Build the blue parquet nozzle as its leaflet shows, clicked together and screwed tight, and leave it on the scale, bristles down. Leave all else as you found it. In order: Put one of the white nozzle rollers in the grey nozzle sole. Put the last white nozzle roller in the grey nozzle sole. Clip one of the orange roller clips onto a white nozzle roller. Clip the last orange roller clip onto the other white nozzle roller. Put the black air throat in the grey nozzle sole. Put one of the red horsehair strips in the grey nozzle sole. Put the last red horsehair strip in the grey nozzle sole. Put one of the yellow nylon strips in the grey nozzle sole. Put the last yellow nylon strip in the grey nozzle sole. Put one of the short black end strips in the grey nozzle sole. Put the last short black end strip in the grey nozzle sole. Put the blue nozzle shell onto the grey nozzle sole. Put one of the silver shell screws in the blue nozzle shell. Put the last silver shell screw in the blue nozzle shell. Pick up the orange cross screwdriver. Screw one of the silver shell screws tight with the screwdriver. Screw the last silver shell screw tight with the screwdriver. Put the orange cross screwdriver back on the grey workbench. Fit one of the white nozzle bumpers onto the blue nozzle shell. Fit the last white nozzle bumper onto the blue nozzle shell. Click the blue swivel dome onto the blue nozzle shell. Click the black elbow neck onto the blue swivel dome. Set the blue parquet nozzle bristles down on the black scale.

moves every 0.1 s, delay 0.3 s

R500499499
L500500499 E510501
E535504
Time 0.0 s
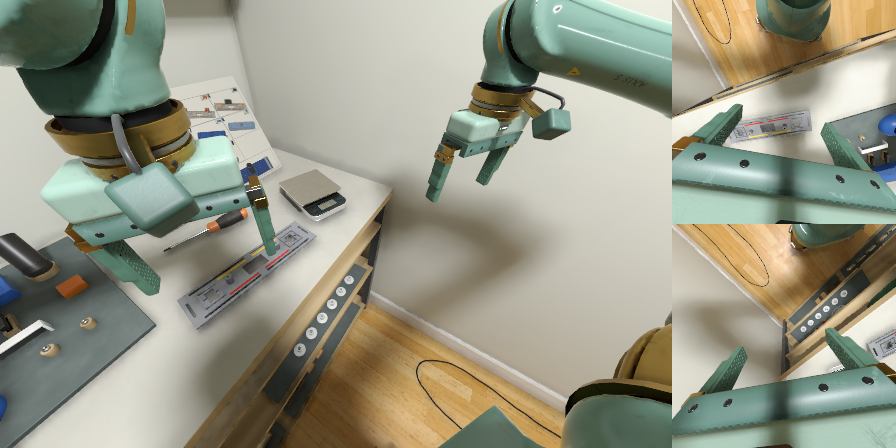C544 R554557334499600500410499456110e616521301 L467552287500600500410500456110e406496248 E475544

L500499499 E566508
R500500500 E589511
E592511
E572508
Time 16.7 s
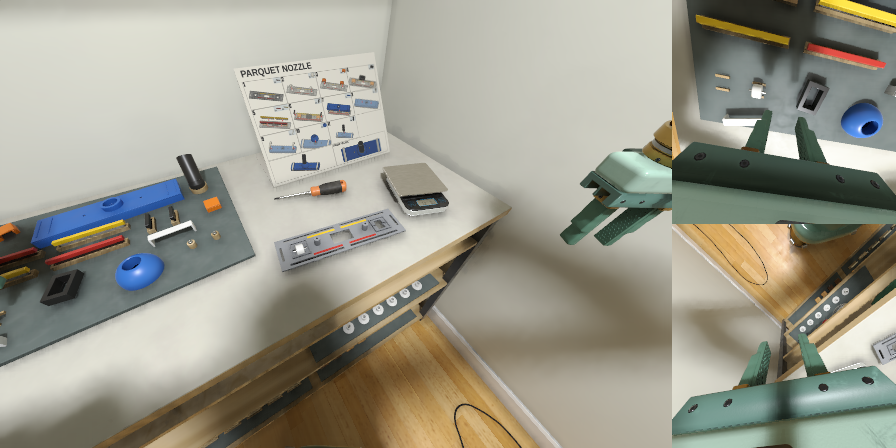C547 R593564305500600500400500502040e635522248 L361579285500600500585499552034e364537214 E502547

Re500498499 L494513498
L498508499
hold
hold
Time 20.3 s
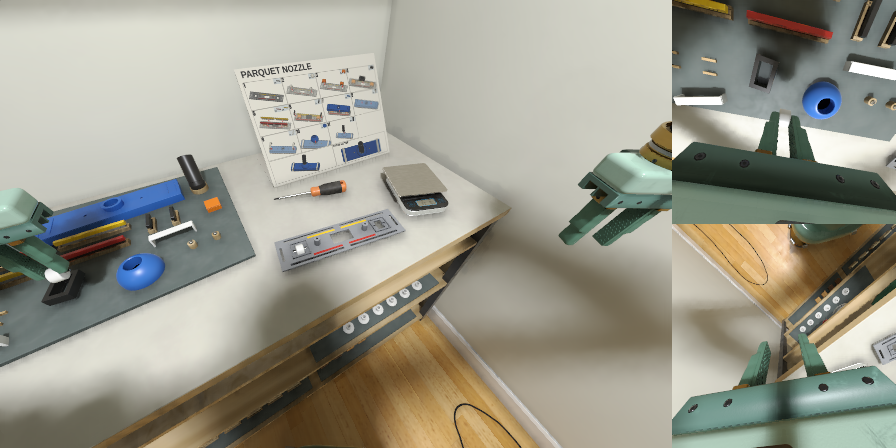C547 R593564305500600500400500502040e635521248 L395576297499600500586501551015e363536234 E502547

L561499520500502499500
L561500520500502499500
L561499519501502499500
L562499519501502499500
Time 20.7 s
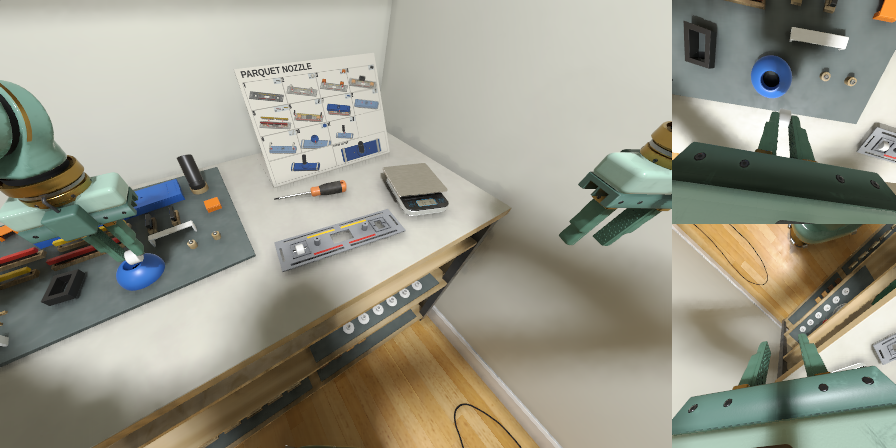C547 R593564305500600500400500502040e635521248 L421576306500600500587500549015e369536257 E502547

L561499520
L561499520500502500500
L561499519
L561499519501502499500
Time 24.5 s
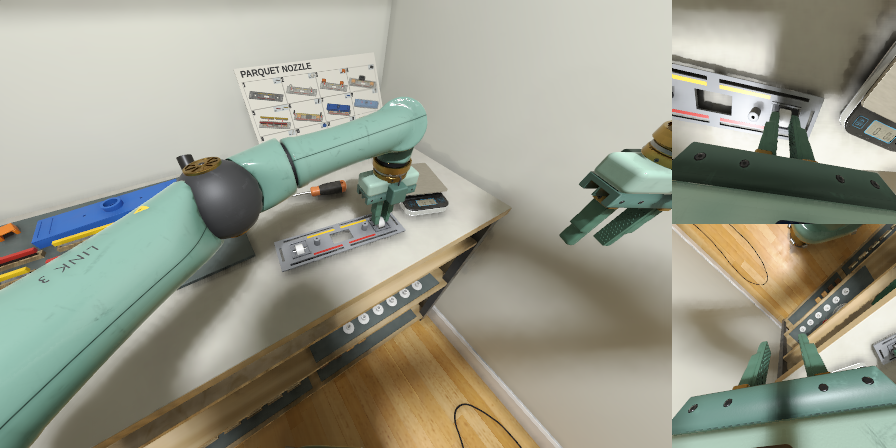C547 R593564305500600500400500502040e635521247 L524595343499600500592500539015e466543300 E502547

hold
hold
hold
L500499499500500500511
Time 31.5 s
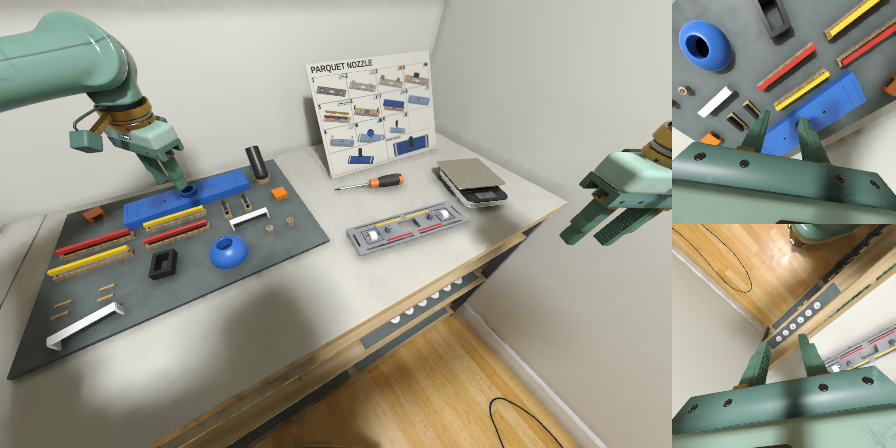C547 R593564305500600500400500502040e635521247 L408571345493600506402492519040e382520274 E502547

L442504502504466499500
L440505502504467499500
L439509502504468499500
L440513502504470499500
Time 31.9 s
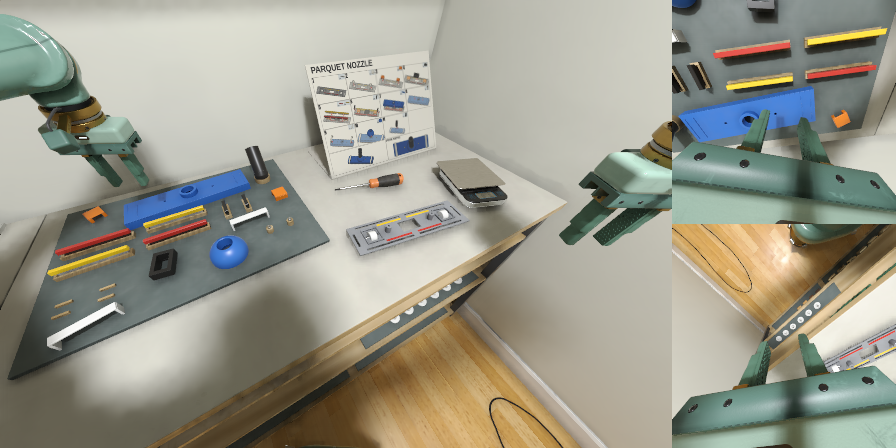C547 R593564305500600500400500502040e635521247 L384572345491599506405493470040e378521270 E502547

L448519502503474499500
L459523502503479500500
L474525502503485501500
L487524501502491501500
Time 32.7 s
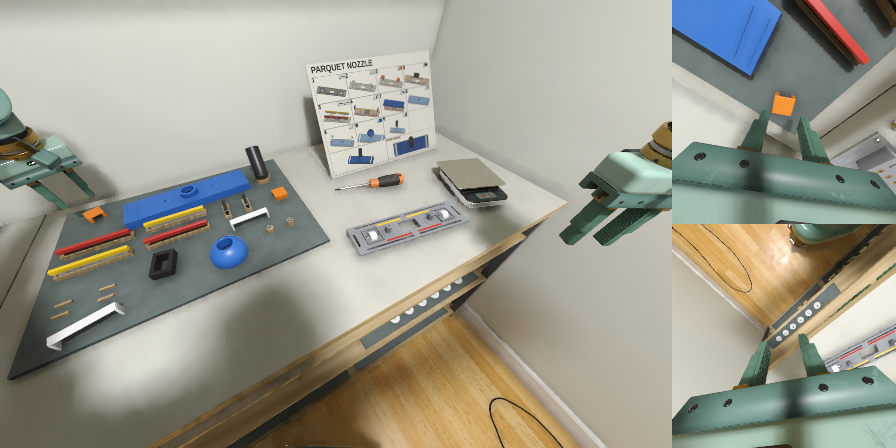C547 R593564305500600500400500502040e635521247 L349587345489599507444500417040e379530273 E502547

hold
hold
hold
L500499500500500500514
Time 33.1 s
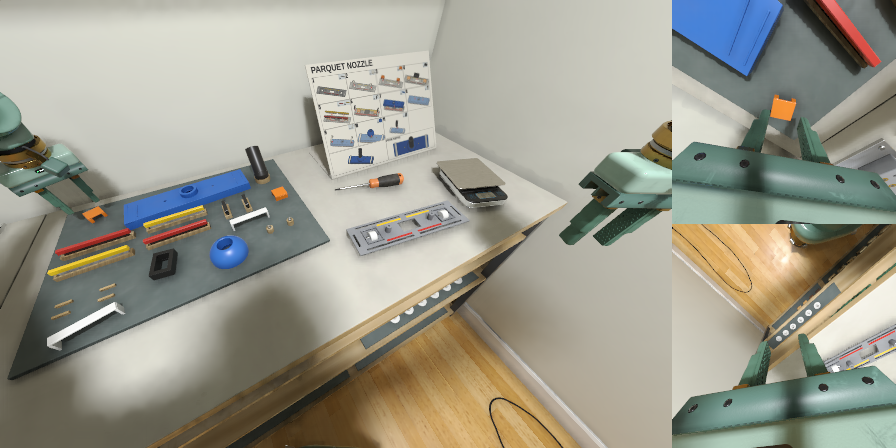C547 R593564305500600500400500502040e635521247 L349589345489599508444500417040e379531273 E502547

hold
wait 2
L501504500
L501512501
L501517502e502504502
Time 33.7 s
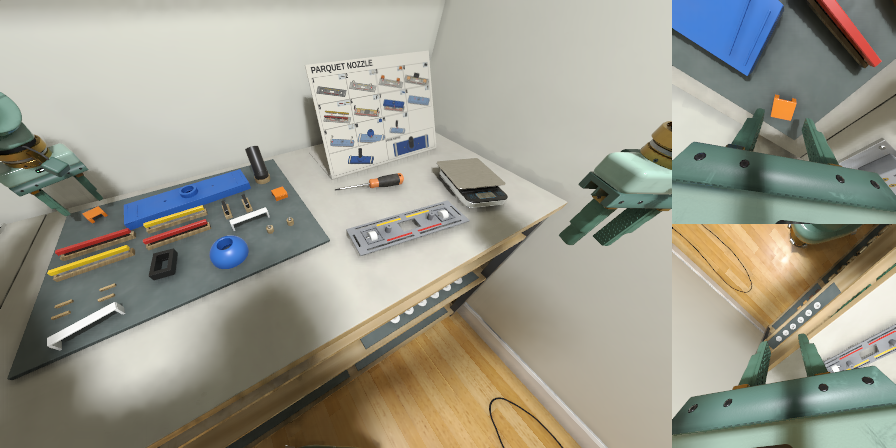C547 R593564305500600500400500502040e635521247 L349589346489599508444500417054e379531273 E502547

L501517501501500500500e500503501
L501512500
L500505499
hold
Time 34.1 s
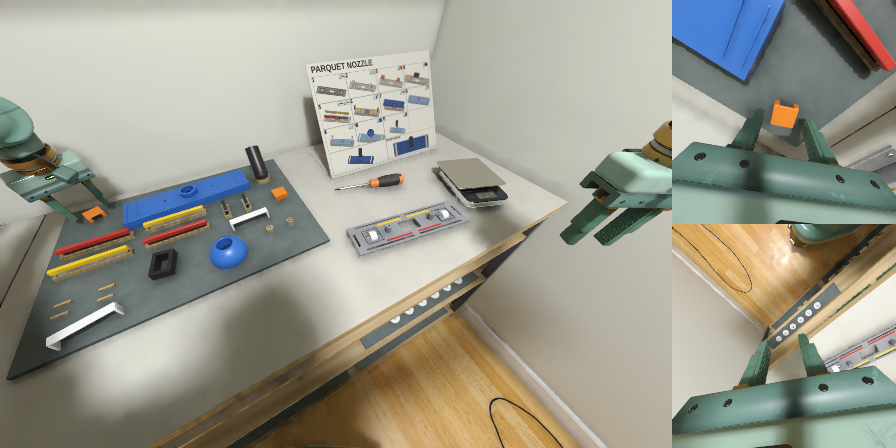C547 R593564305500600500400500502040e635521247 L350595346489599508444500417054e379532273 E502547

hold
hold
L500499499500500500469
hold
hold
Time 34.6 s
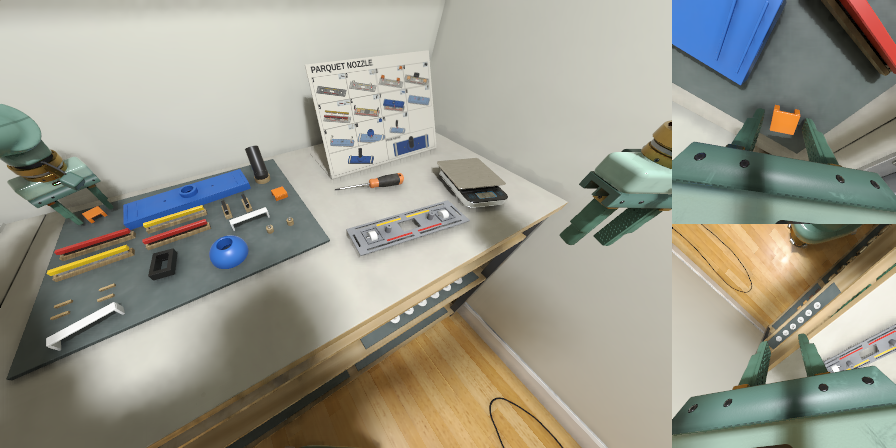C547 R593564305500600500400500502040e635521247 L350596346489599508444500417054e379533273 E502547

hold
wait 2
L501490500500501500500
L504479499
L518471497500502500500
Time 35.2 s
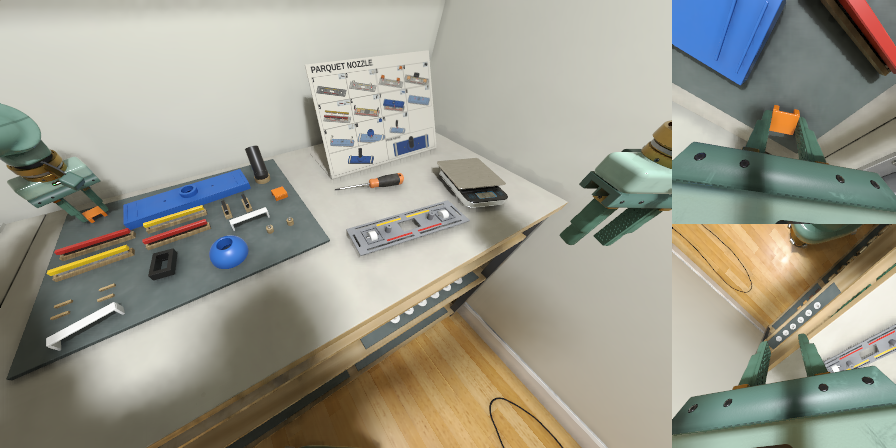C547 R593564305500600500400500502040e635521247 L350596346489599508444500417033e379533273 E502547

L533469495500503500500
L548473494499504500500
L557480494499505500500
L563487494499506499500e500487496
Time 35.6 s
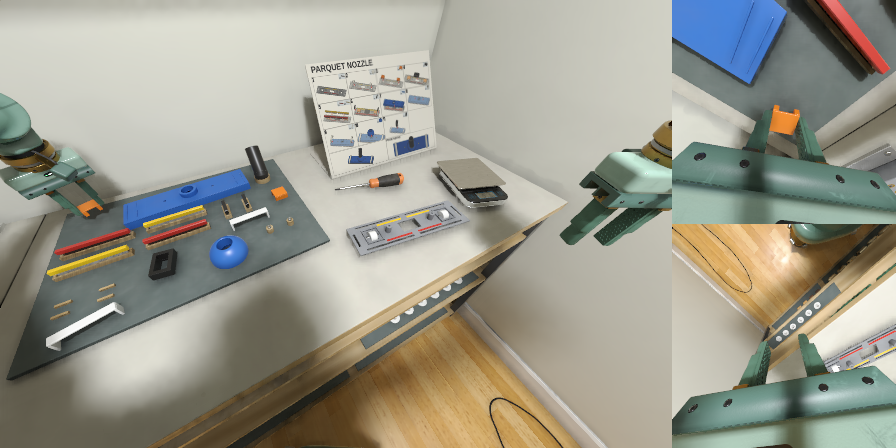C547 R593564305500600500400500502040e635521247 L353589346489599509443500418033e378529271 E502547

L564492493499506499500
L564495492499506499500
L565497492499506499500
L565498493500507499500
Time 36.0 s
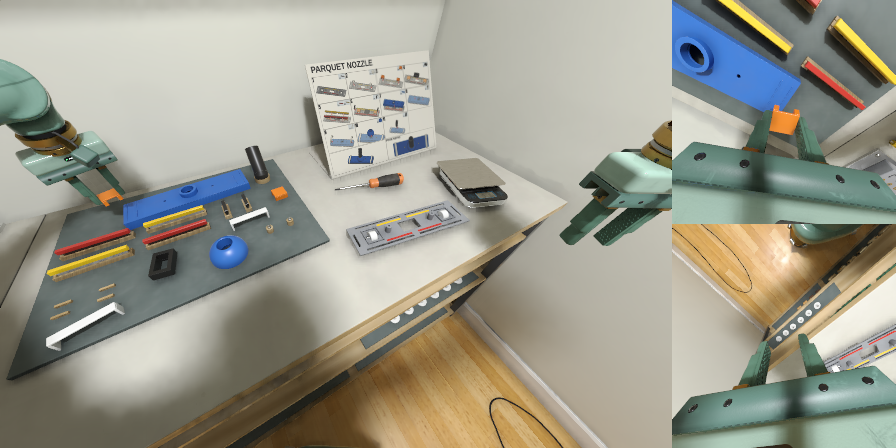C547 R593564305500600500400500502040e635521247 L379580344489599509436500423033e376523267 E502547

L565499493500507499500
L565500493499507499500
L565500493499507499500e523487522
L565500493500508499500e527486521
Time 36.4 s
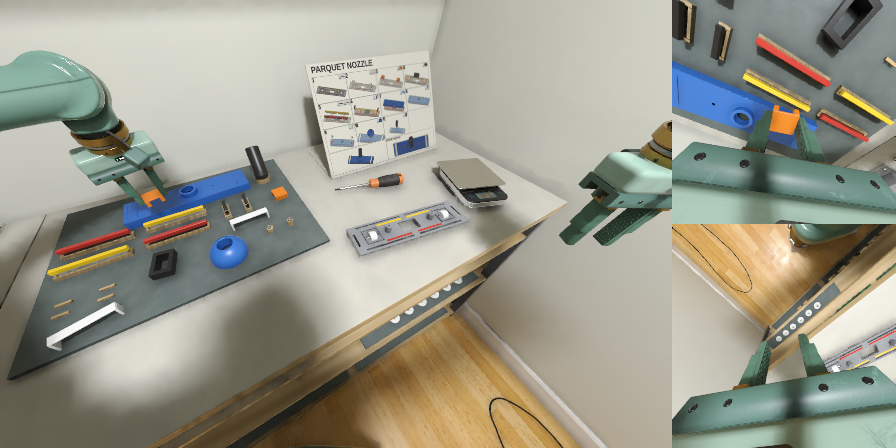C547 R593564305500600500400500502040e635521247 L405579342490599511429500429033e381519272 E502547

L565500492500508500500
L564500493499507500500
L564500493499507499500
L564500493500508499500
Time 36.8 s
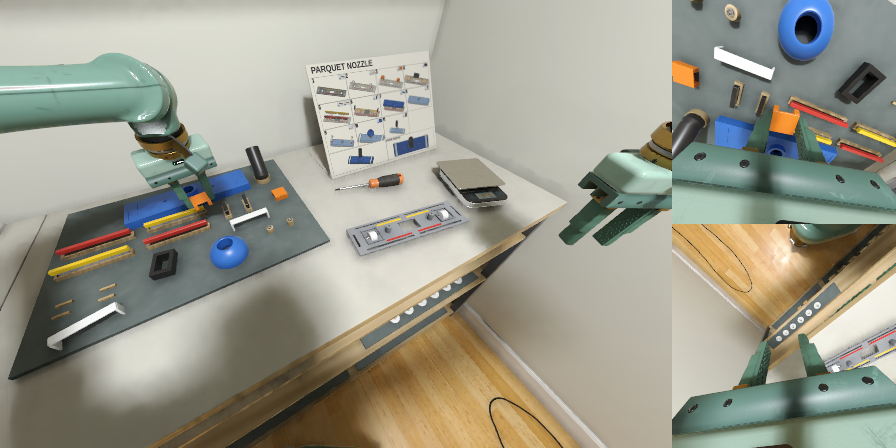C547 R593564305500600500400500502040e635522248 L433579340491599511422500437033e392514282 E502547

L564500493501508499500
L564500493500507499500
L564500493500506499500
L564500493500506500500
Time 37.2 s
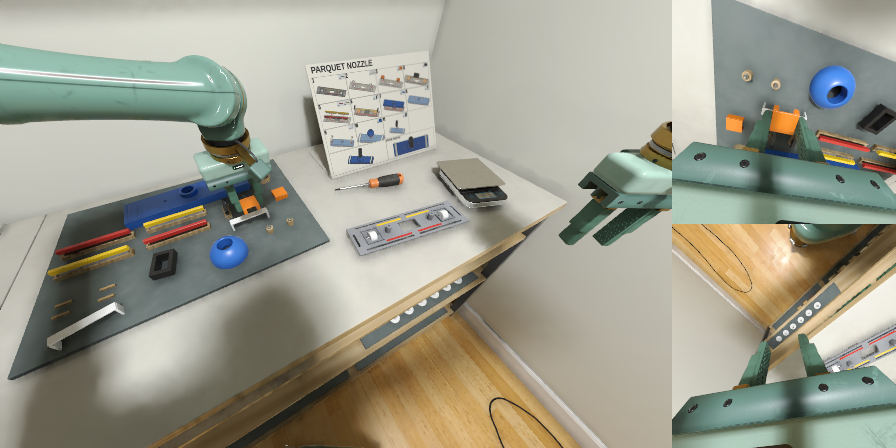C547 R593564305500600500400500502040e635521248 L460579338492599511416499446033e409511292 E502547

L564500494501506500500
L564502494501506499500
L562504494501506499500
L556508494500505499500
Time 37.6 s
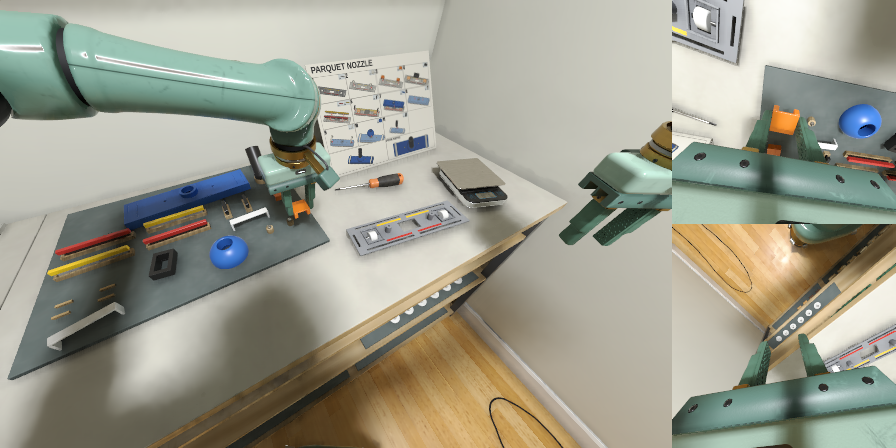C547 R593564305500600500400500502040e635521248 L487579336493599512411499454033e431510298 E502547

L547512495500504499500
L534516497501503499500
L521517499
L510514500
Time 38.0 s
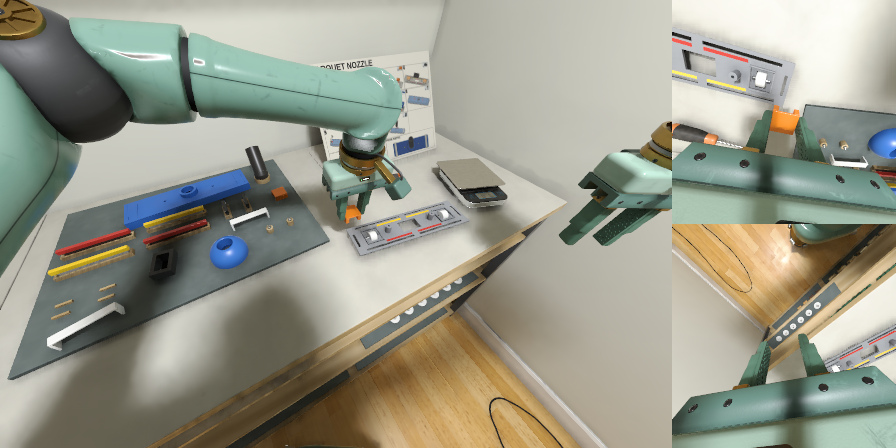C547 R593564305500600500400500502040e634521248 L512582334494599512408499461033e452514300 E502547

L503510500
hold
hold
hold
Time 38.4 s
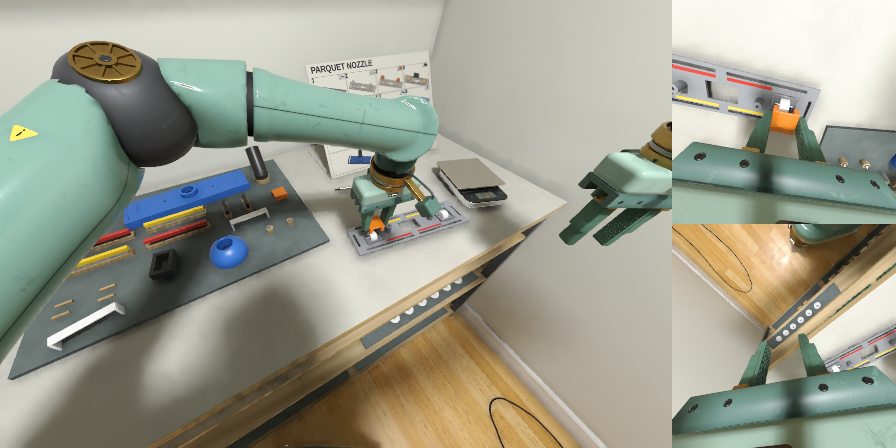C547 R593564305500600500400500502040e635521247 L520589334495599513407500463033e457519300 E502547

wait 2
L500501499
L500502499500500501500
L500504499
L499505500
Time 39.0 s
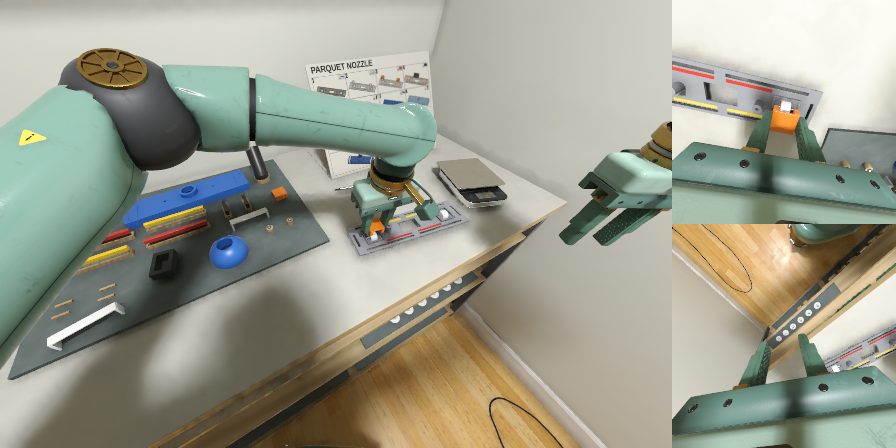C547 R593564305500600500400500502040e635521248 L520590334495599513407500462033e457519300 E502547

L499506500
L500506500
L500506499
L500506499
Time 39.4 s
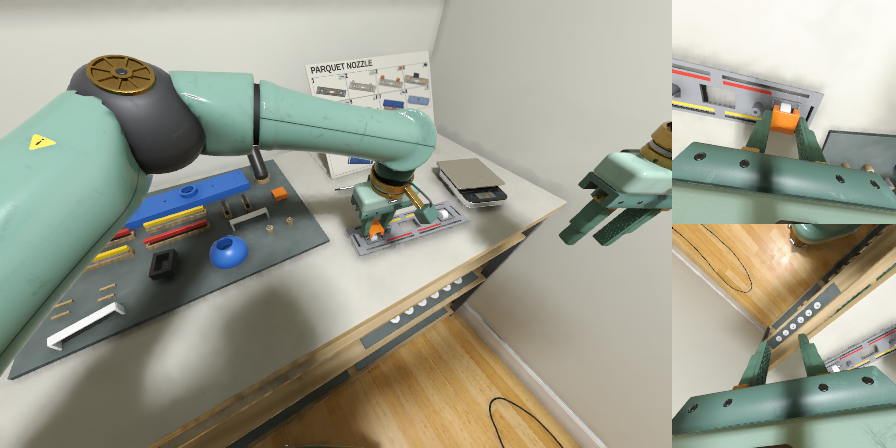C547 R593564305500600500400500502040e635521248 L520592334494599513407499463033e458520300 E502547

L500506499
L500506500
L500506500
L500508500
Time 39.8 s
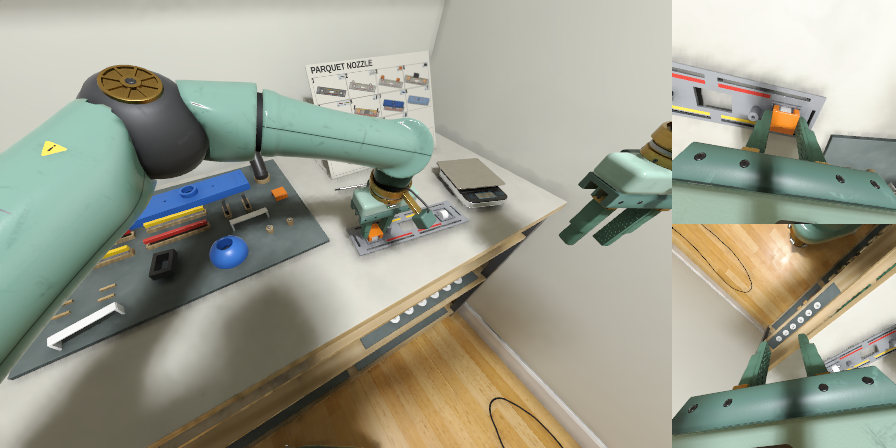C547 R593564305500600500400500502040e635521248 L520594334494599513407499463033e458522301 E502547

hold
hold
L499502500
L499498500
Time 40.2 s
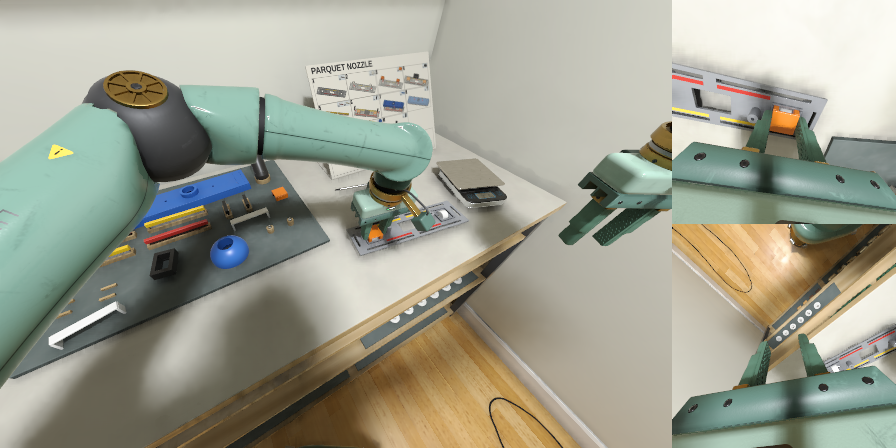C547 R593564306500600500400500502040e635522248 L520595334494599514407500463033e458523301 E502547

L500496499
L500495499
L500496499
hold
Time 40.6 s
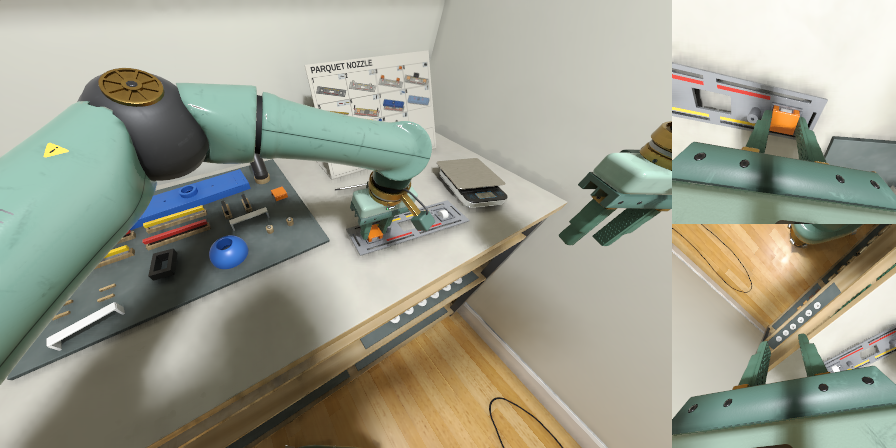C547 R593564305500600500400500502040e635521247 L520594334494599513407500463033e458522301 E502547

hold
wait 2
L500501499
L500503500
L499503500
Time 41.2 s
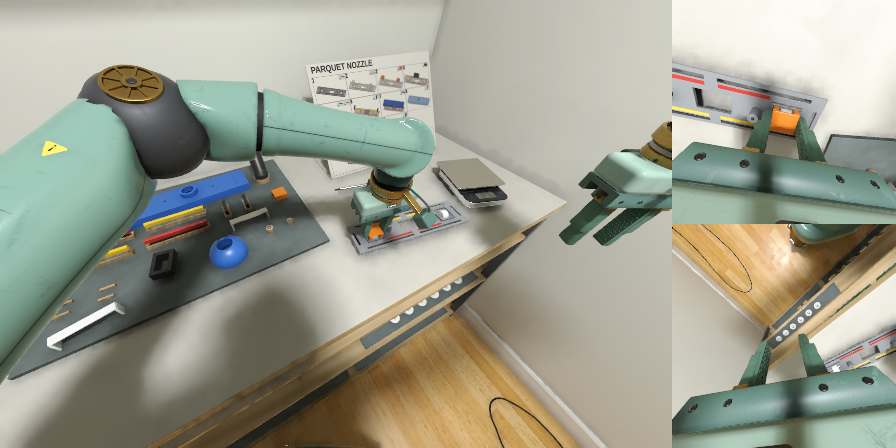C547 R593564305500600500400500502040e635521248 L520594334494599513407499463033e458521300 E502547

hold
hold
L500500499
hold
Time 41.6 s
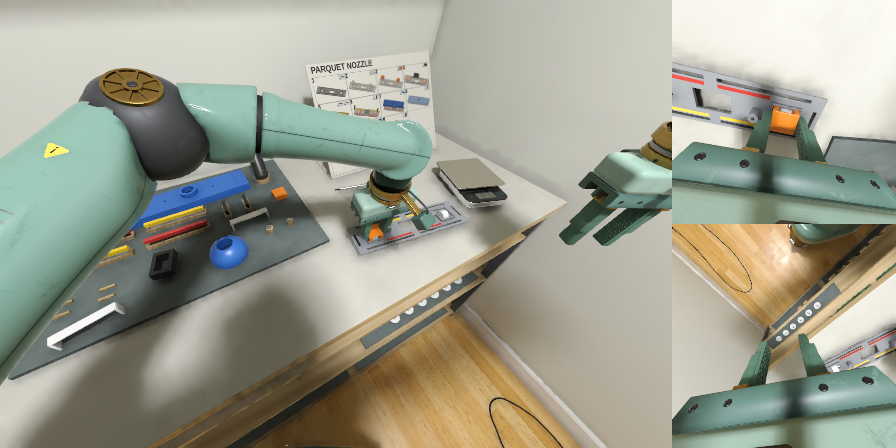C547 R593564305500600500400500502040e635521248 L520595334495599514407500463033e457522301 E502547

hold
L499500499500500501510
hold
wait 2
L500499500
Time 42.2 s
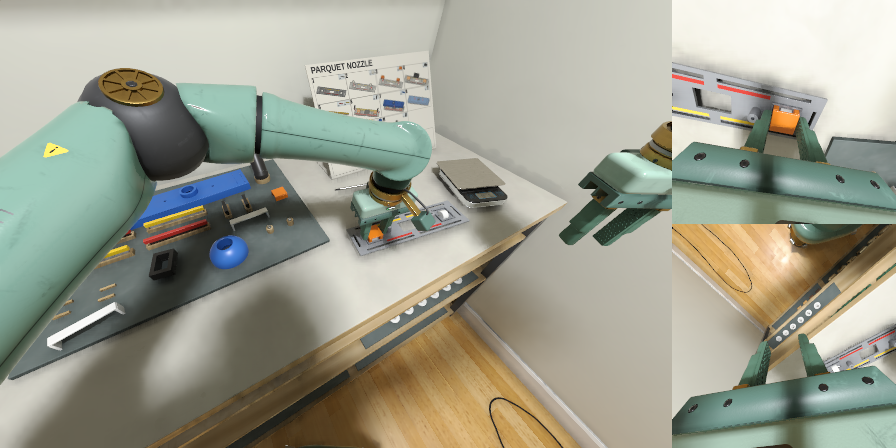C547 R593564305500600500400500502040e635521248 L520595334494599514407500463043e458522301 E502547

hold
hold
hold
L500489499
L499476499
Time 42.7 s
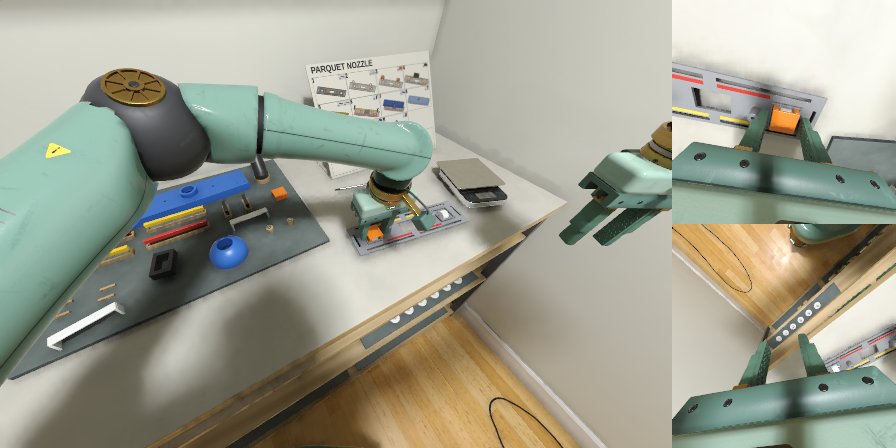C547 R593564305500600500400500502040e635521248 L520595334494599513407499462043e458522301 E502547

L493463498
L484455496499500500500
L470457494498500499500
L456464491
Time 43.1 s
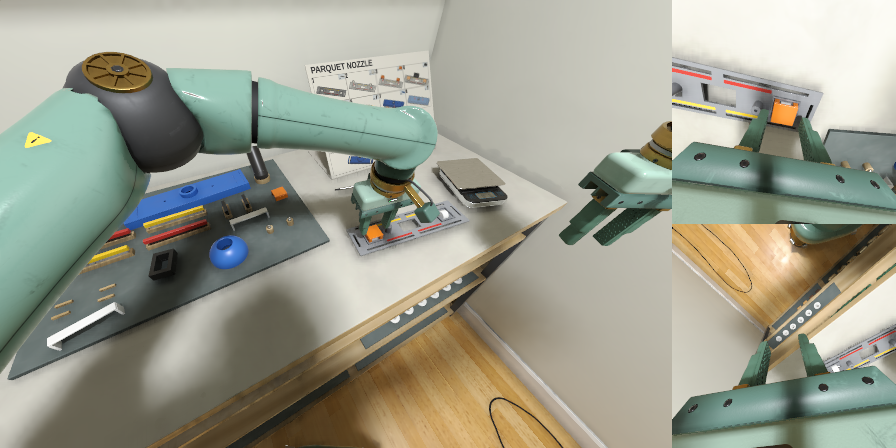C547 R593564305500600500400500502040e634521248 L519586333494599514407499463043e456517300 E502547

L447473489498500500500
L444480488497500500500
L442486488497500500500
L441489488497500500500
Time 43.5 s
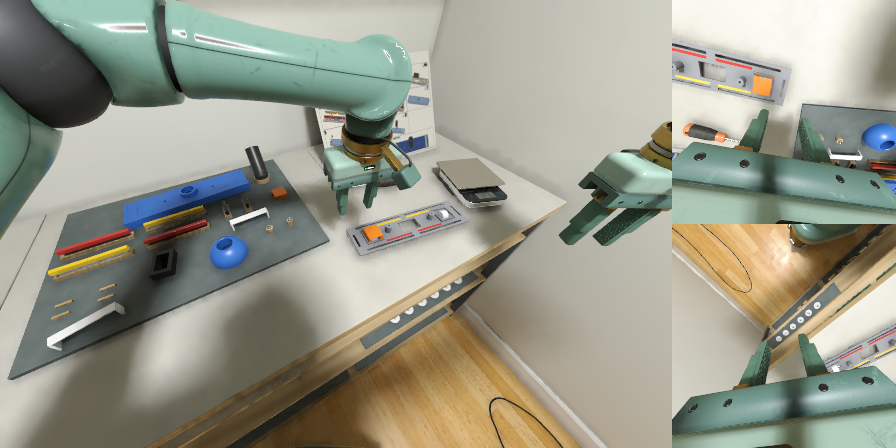C547 R593564305500600500400500502040e635521247 L503571330495599512407500463043e438506297 E502547

L441491488497500499500
L441494488497500499500
L440496488497500500500
L440497488497500500500
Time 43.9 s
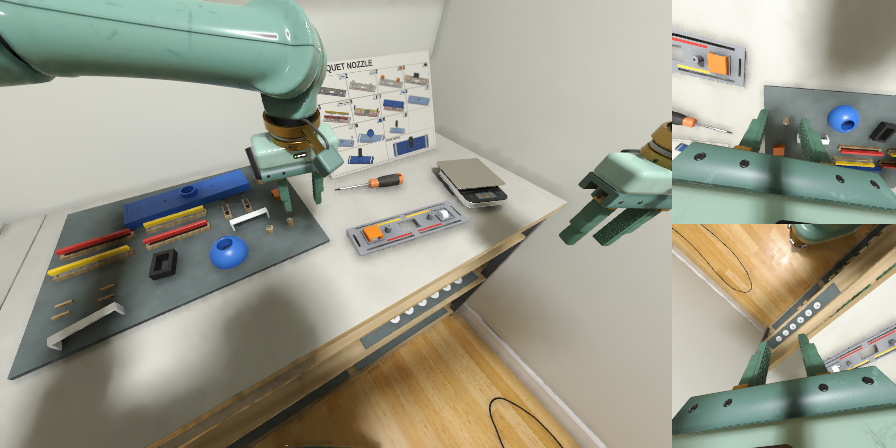C547 R593564305500600500400500502040e635521247 L478566325497600509407501463043e414503291 E502547

L440497487497500500500
L440498487497500500500
L440499488497500500500
L440501488497500500500
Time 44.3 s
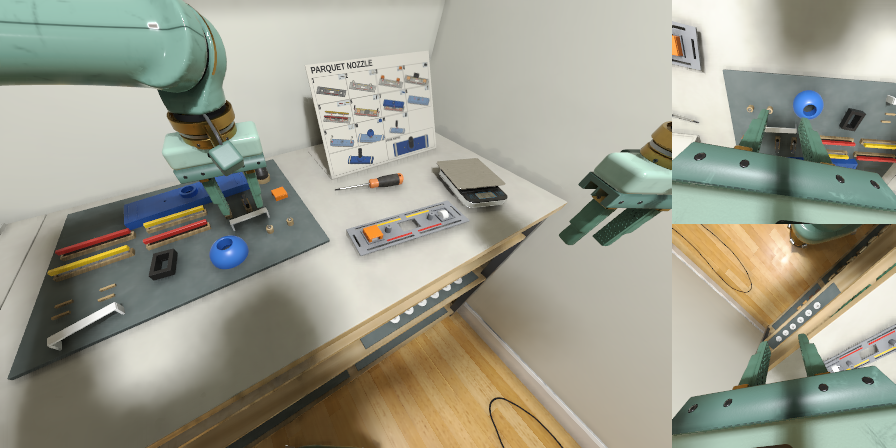C547 R593564305500600500400500502040e635522247 L454564319499600505407501463043e392506279 E502547

L441500488
L444500488498499501500
L454500491498499501500
L466501493498500500500
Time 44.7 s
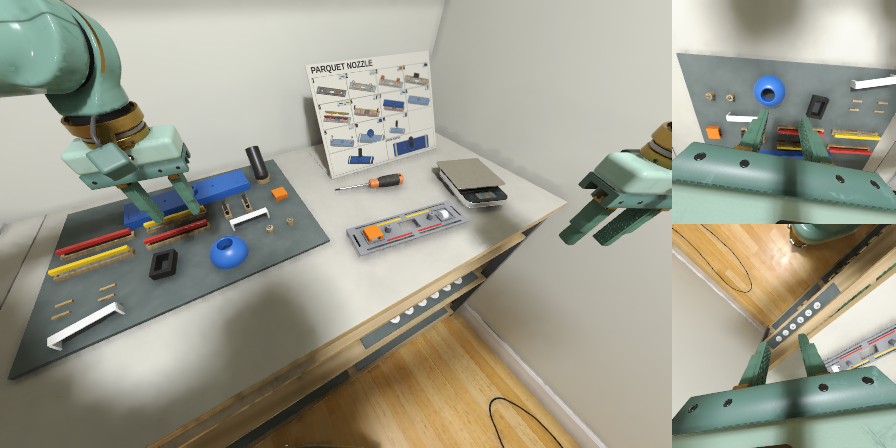C547 R593564305500600500400500502040e635522247 L429564314500600502407501463043e376514263 E502547

L481501496
L493500498
hold
hold
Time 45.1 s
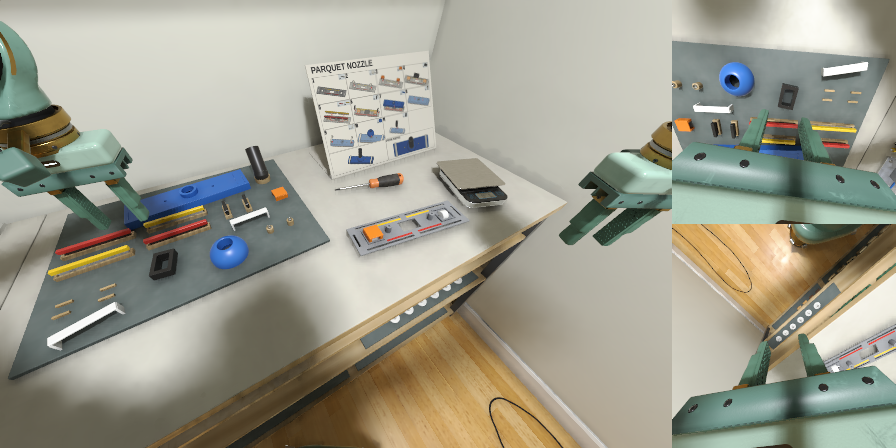C547 R593564305500600500400500502040e635521247 L415564311501600501407501463043e371519255 E502547

hold
B500505507
B501513520
B502521535
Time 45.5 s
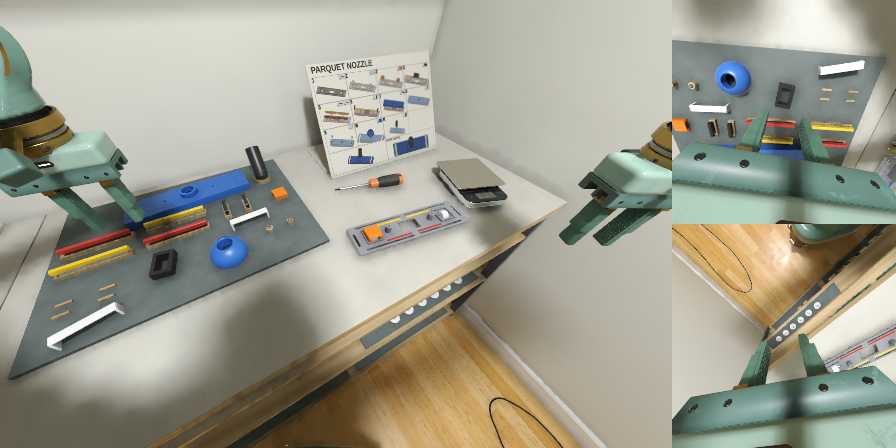C547 R593564305500600500400500502040e635521248 L414564310500600500407500463043e370520254 E502547

B502529548
B501535558
B501541567
B501544573
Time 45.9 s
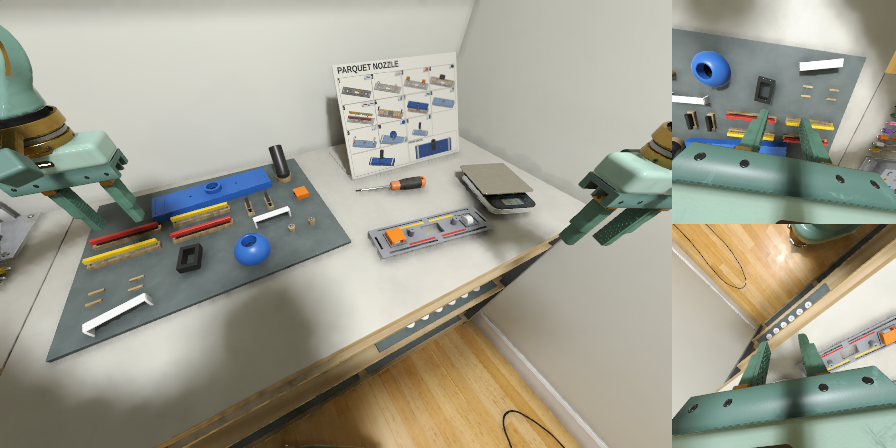C547 R593564305500600500400500502040e634521247 L414564310500600500407500463043e370520254 E502547

B501546575
B502546575
B502544572
B501539565
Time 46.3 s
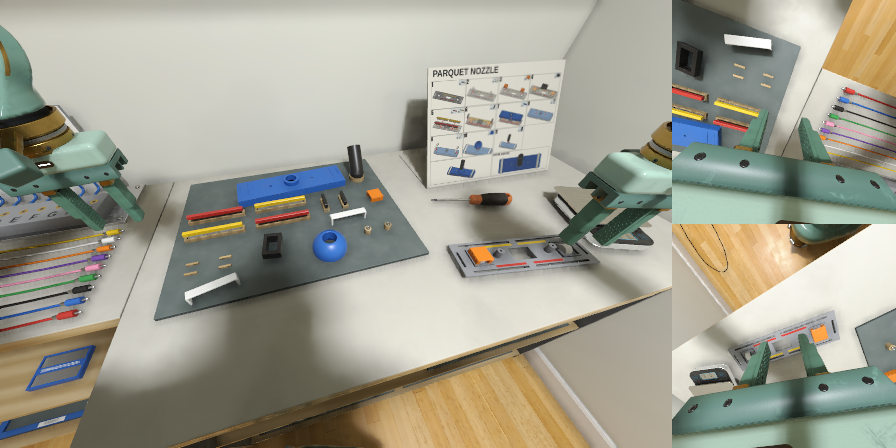C547 R593564305500600500400500502040e635521247 L414564310500600500407500463043e370520253 E502547

B501534555
B502527543
B501518530
B501509516
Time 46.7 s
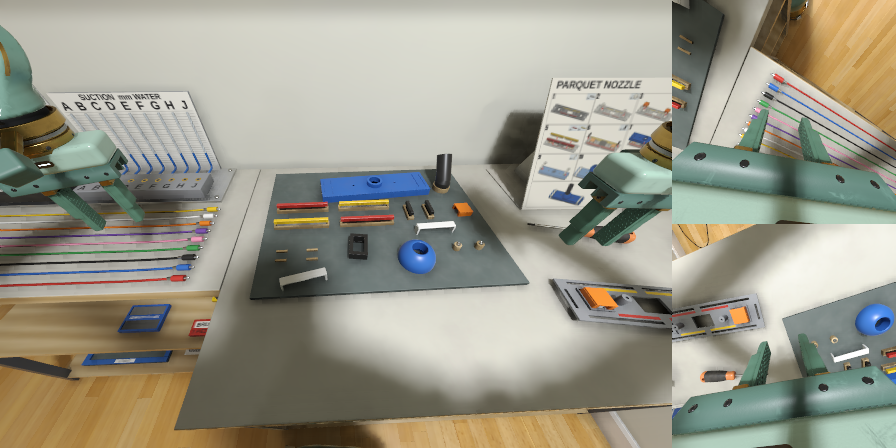C547 R593564305500600500400500502040e635521248 L414564311501600500407501463043e371520254 E502547

hold
hold
hold
hold
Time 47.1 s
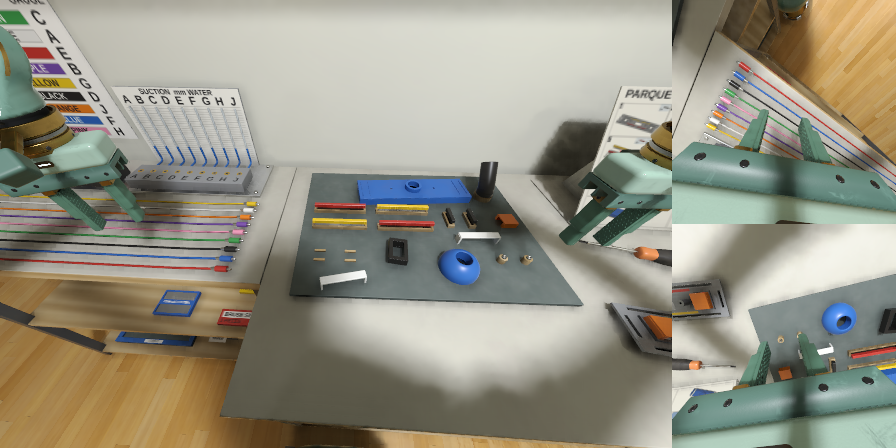C547 R593564305500600500400500502040e635521248 L414564311500600500407501463043e370520254 E502547

E496500
E476499
E445497
E411494
